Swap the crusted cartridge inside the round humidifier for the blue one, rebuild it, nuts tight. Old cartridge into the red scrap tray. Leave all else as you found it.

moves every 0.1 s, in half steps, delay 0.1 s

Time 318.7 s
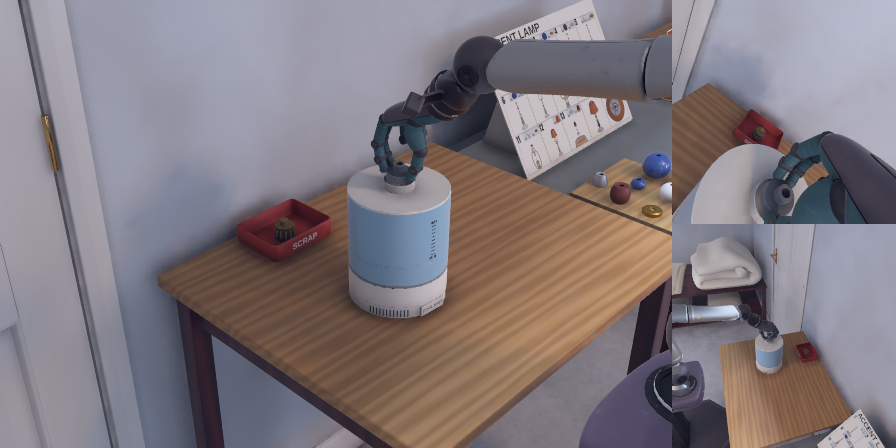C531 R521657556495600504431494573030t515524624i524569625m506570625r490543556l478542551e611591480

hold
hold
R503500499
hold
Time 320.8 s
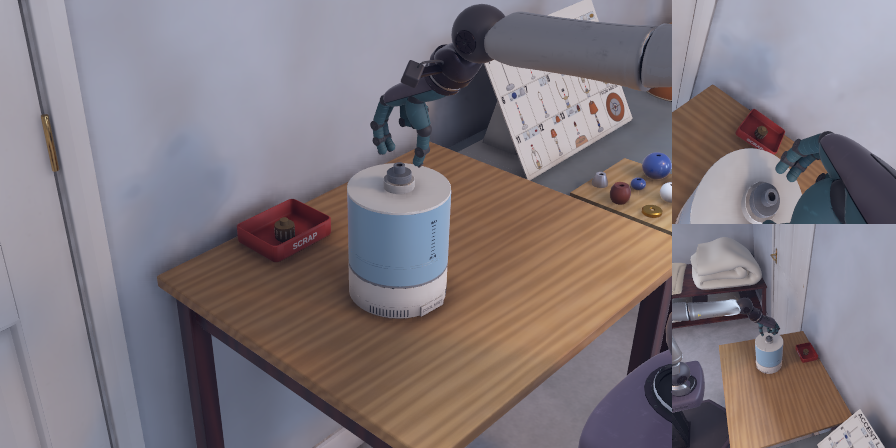C531 R522647555497600499431499573051t515514624i524581625m506580625r490540563l479539559e612591480

R548436463r500500502
R539458472r500500502
R523478483
R512490492
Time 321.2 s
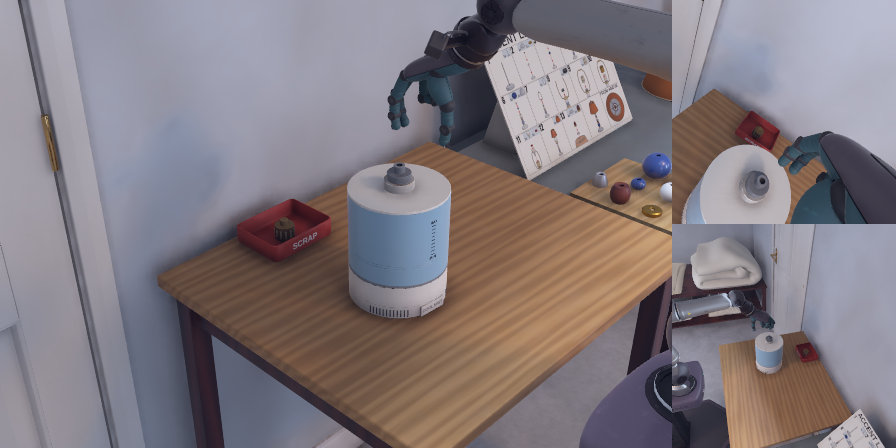C531 R529637549496600499431498573069t515505624i524589625m506589625r490540566l478539559e620591477

hold
hold
hold
hold
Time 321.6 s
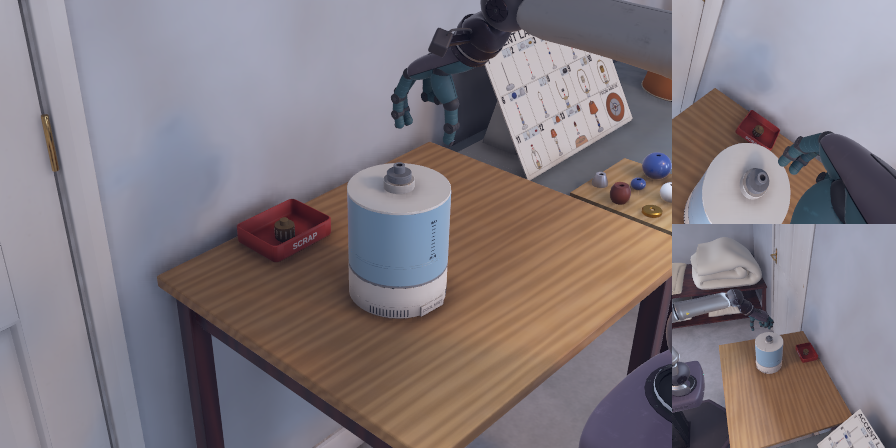C531 R530636549497600499431499573070t514505624i524590625m506589625r490540566l478539559e622591476

hold
hold
hold
hold
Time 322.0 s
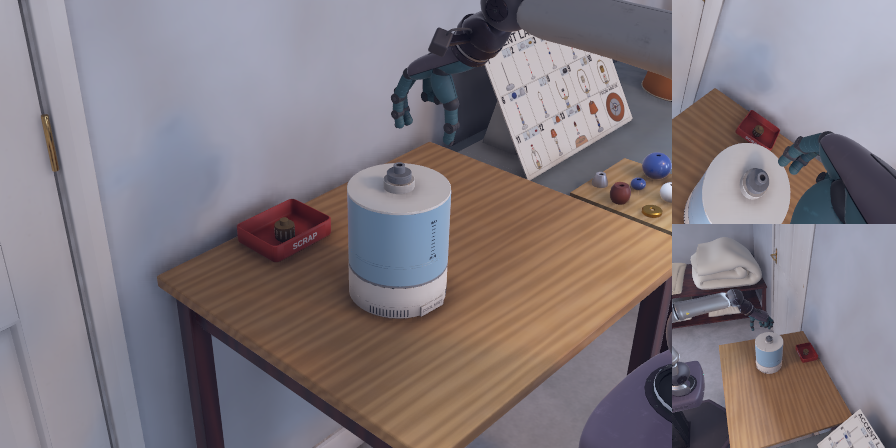C531 R530636549497600499431499573070t514505624i524590625m506589625r490540566l478539559e622591476

hold
hold
hold
hold
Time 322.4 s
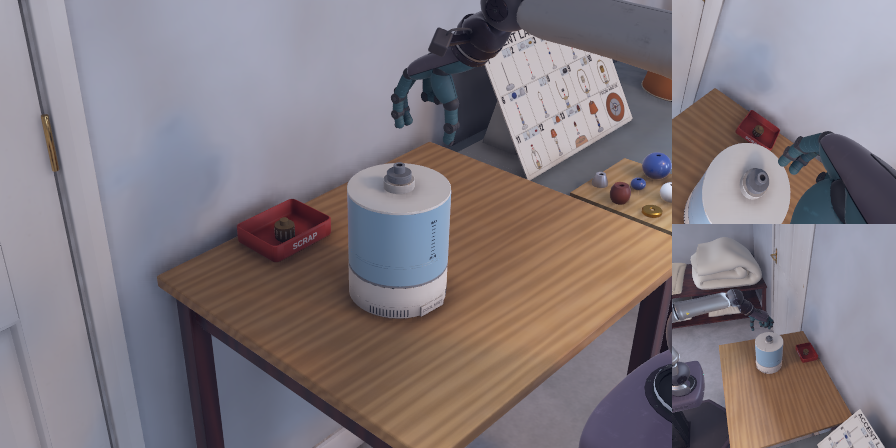C531 R530636549497600499431499573070t514505624i524590625m506589625r490540566l478539559e622591476

done
